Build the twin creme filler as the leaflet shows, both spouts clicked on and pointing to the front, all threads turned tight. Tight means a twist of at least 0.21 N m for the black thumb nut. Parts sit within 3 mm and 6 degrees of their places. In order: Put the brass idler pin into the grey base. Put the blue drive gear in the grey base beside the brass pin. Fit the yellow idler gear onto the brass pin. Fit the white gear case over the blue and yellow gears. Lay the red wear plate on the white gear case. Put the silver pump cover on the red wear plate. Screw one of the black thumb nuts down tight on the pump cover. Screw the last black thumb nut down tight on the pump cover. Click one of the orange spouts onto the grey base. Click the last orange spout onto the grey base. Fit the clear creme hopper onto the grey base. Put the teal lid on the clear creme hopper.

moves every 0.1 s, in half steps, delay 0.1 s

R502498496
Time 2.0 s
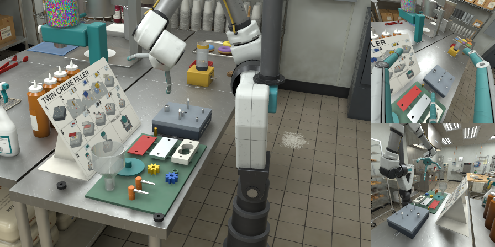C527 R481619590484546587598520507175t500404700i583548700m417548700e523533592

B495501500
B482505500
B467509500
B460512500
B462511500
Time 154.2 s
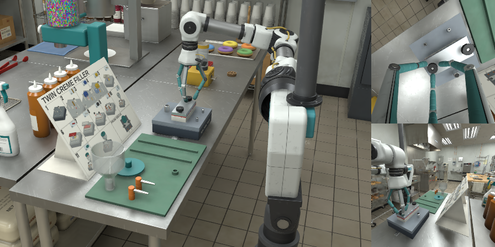C527 R508672644500600500402500480036t500475699i521512699m478511699e595615645

R501498498500426500500
R501496498500382500500e501506503
R502496496500354500500
R502496496502346501500
R502498496502342501500
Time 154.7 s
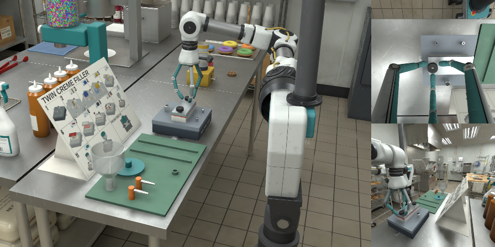C527 R508672644500600500442500419036t500475699i521512699m478512699e595616645

R502498496502342501500
R502498496500342500500
R501496498500342500500
R501496498500342500500
R501496498500342500500
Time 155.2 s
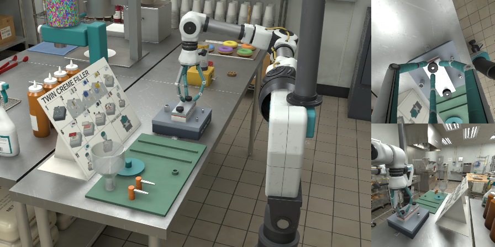C527 R508672644500600500547500412036t500475699i521512699m478512699e595616645

R502496496500340500500
R502498496500340500500
R502498496500342500500
R502498496500342500500
R501496498499342502500e504502502
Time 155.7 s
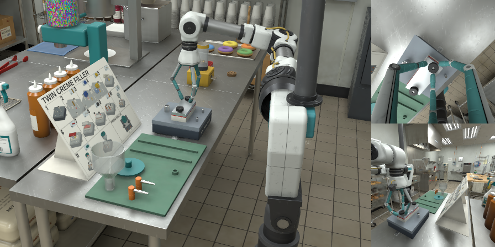C527 R508673644500600500600500503036t500475699i521512699m478512699e595616645

R501496498499342502500
R501496498499342502500
R502498496500342500500
R502498496500340500500
R502498496500340500500
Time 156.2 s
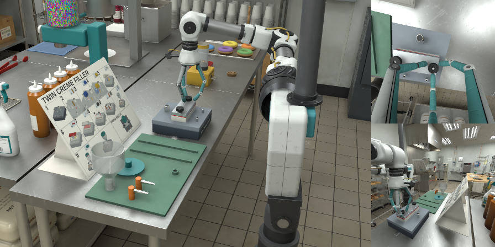C527 R508672644500600500541500591036t500475699i521512699m478512699e595616645

R502496496500342500500
R502496496500368500500t500505500i496498500m504498500
R502496496500416500500
R501498498500460500500t500505500i496498500m504498500
Rt500504500i496498500m504498500
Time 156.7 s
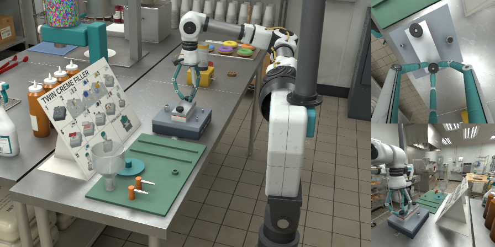C527 R508672644500600500463500593028t500480699i518510699m482510699e595616645

Rt500505500i496498500m500501500
Rt500503499i496497499m504498499
Rt500510496i488493495m513493495
Rt500512496i485490494m518491494
R502496496500524500500t500512496i485491494m516492494
R502496496500566500500
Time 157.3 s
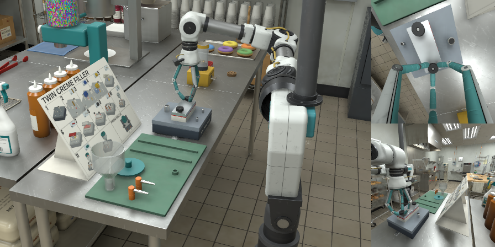C527 R508673644500600500464500593024t500482699i516509699m483509699e595616645

R502496496500606500500t500512496i485491494m516491494
R502496496500630500500t500512496i483492494m516490494
R502496496502638501500m516489494e504504502
R502496496502642501500t500513496i482491493
R502496496502642501500i481491493m516488494
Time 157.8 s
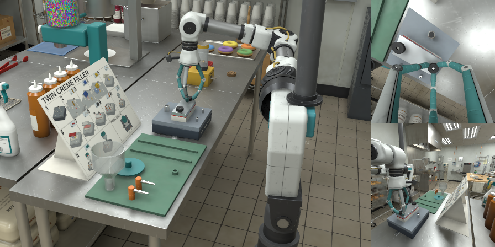C527 R508673644500600500545500589024t500483699i516509699m484510699e595616645

R502496496500642500500
R502496496500642500500i480491492m517488493
R502496496500642500500t500514495i480490492m517488493
R502496496500642500500i479490492
R502496496500644500500t500515495m518487493
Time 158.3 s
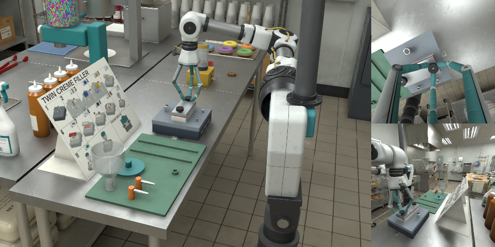C527 R508673644500600500599500510023t500482698i516509699m484509699e595616645

R502496496500620500500t500516495i477489491m519486492
R502496496500576500500m520486492
R502496496500536500500
hold
hold
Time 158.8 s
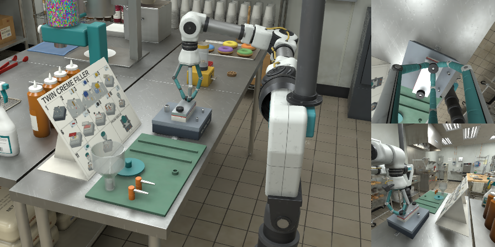C527 R508673644500600500591500458023t500482698i516509699m484509699e595616645

hold
hold
hold
R503496495500520500500
R503496495500542500500t500519494i473487489m523484490
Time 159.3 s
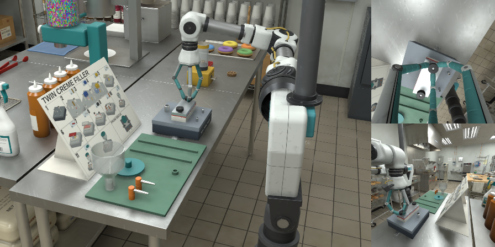C527 R508673644500600500590500456023t500482699i516509699m484509699e595616645

R502496496500560500500t500520493i472487488m524484489
R502496496500566500500
R500496496500568500500
R501496494500568500500m525484489
R501496494502568501500
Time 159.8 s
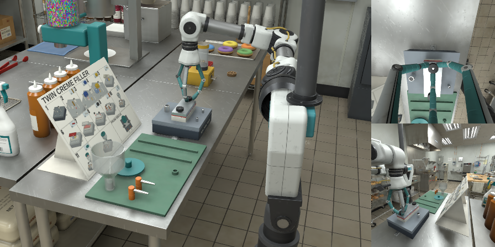C527 R508673644500600500562500422023t500482698i516509699m484509699e595616645

R500496496502568501500
R500496496500568500500
R500496496500568500500
R500496496500570500500
R502496496500570500500i471488488m523482489
